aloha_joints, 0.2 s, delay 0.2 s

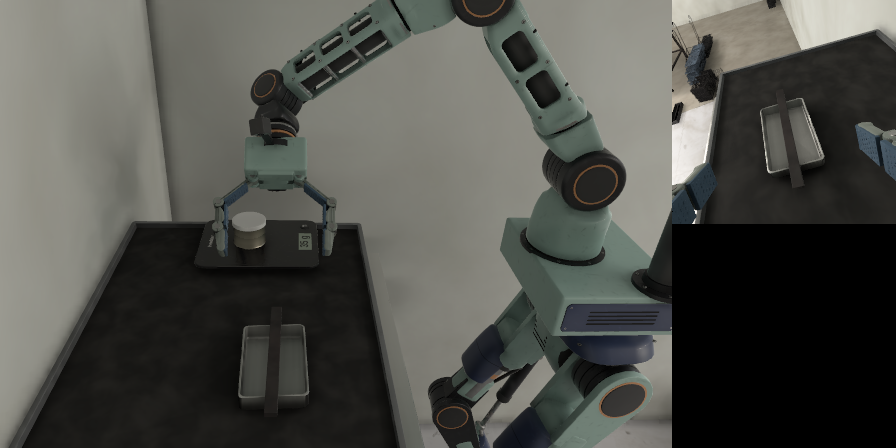R joints 2 33 -6 93 59 77 55, 551 166 128, -1 81 -59, 100 1 0, 138. Torso joints 376. Camera 521 835 552, -7 -87 -49, -100 6 4
[0.040, 0.583, -0.102, 1.626, 1.026, 1.337, 0.958, 1.00, 0.376]

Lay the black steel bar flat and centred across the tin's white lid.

[0.008, 0.614, -0.078, 1.658, 1.062, 1.264, 0.925, 0.72, 0.376]
